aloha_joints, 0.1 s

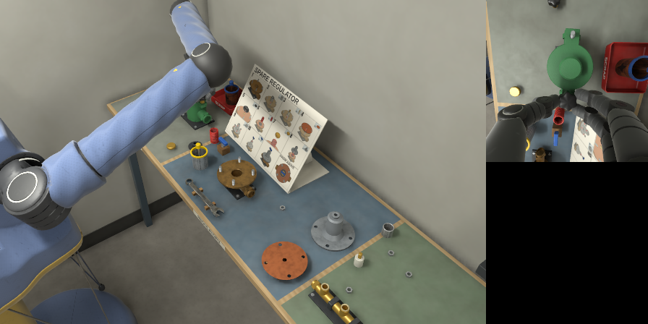R joints 112 14 -106 84 -82 22 168, 837 11 152, 0 0 -100, 98 -18 0, 22, tips 0 -23 176, 15 23 177, -15 20 177. Torso joints 566. Base. Camera -140 -1196 1233, 51 52 -68, 70 -72 -2
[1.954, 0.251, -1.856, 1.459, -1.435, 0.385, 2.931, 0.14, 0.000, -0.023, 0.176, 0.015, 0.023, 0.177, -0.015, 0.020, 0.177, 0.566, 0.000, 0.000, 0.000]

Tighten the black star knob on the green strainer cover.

[1.978, 0.242, -1.891, 1.459, -1.405, 0.414, 2.924, 0.16, 0.000, -0.025, 0.176, 0.015, 0.025, 0.177, -0.015, 0.022, 0.177, 0.566, 0.000, 0.000, 0.000]
